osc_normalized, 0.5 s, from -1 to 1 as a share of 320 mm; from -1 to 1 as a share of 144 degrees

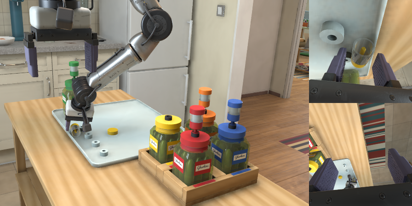R 517 10 1190, 0 0 -100, 0 -100 0, 94. L -19 184 840, -43 -6 -90, -19 -97 16, 51. Base. Camera 1127 -144 1330, -82 47 -32, 49 87 4

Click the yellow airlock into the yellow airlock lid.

[0.000, 0.000, 0.000, 0.000, 0.000, 0.000, -1.00, -0.001, 0.000, -0.012, 0.001, 0.001, 0.001, 1.00, 0.000, 0.000, 0.000]
